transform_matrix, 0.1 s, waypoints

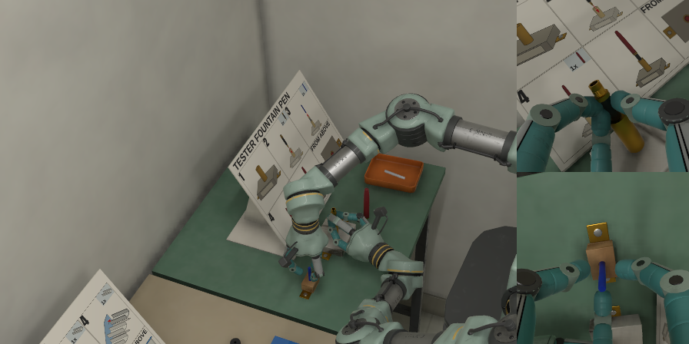R 560 -34 877, 0 0 -100, 82 -58 0, 28, tips 0 -22 146, 19 11 147, -19 11 147. L 568 -186 903, 92 -38 0, -38 -92 0, 4, tips 0 16 145, 5 -5 144, -4 -4 142. Base. Camera 15 921 2166, 42 -62 -66, -86 -49 -9
right matrix: 0.577 0.817 -0.004 0.560 0.817 -0.577 0.000 -0.034 -0.003 -0.003 -1.000 0.877; gripper: 0.028; thumb: 0.000 -0.022 0.146; index: 0.019 0.011 0.147; middle: -0.019 0.011 0.147
left matrix: 0.004 -0.381 0.925 0.568 -0.002 -0.925 -0.381 -0.186 1.000 0.000 -0.005 0.903; gripper: 0.004; thumb: 0.000 0.016 0.145; index: 0.005 -0.005 0.144; middle: -0.004 -0.004 0.142
base: 0.000 0.000 0.000

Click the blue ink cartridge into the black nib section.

right matrix: 0.577 0.817 -0.001 0.560 0.817 -0.577 0.002 -0.034 0.000 -0.002 -1.000 0.871
left matrix: 0.004 -0.381 0.925 0.568 -0.002 -0.925 -0.381 -0.186 1.000 -0.001 -0.004 0.902; gripper: 0.026; thumb: 0.000 -0.011 0.128; index: -0.024 0.014 0.116; middle: 0.022 0.013 0.118
